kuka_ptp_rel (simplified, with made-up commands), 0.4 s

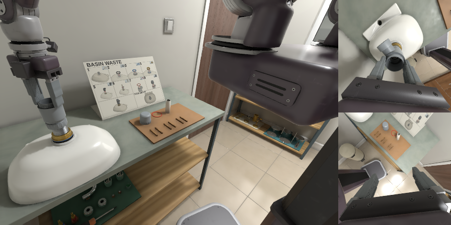R joints 8 -6 15 143 58 27 46, 318 -138 419, 26 35 -90, 94 -31 15, 94. L joints 58 47 24 70 0 38 93, 313 593 247, 0 1 -100, -49 -87 0, 48. Torso joints 910. Camera -181 443 458, 78 -37 -50, -39 -92 6

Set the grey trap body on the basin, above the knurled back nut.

L: PTP_REL {A1 -0.05, A2 0.24, A3 0.15, A4 -0.03, A5 0.00, A6 -0.36, A7 0.05}
L: GRIP(38.1)
